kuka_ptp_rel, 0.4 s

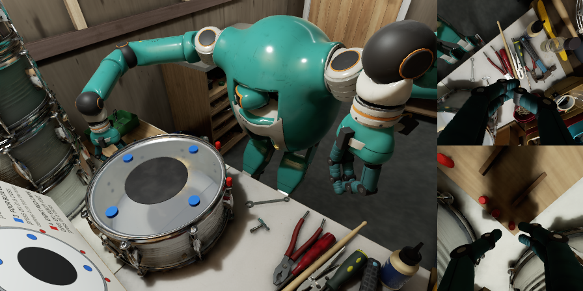R joints 78 78 -58 99 86 -83 -100, 510 -335 810, 0 0 -100, -77 64 0, 27, tips 0 -22 146, 12 21 147, -12 21 147. L joints 85 106 -36 123 -65 100 99, 370 349 1028, 1 1 -100, 61 80 1, 0, tips 0 -1 139, 12 7 141, -12 0 145. Torso joints 405. Base. Camera 718 385 1378, -55 -54 -64, -65 75 -7

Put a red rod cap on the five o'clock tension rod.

R: PTP_REL {A1 -1.64, A2 -1.48, A3 -0.84, A4 -1.06, A5 -1.76, A6 1.98, A7 -1.24}
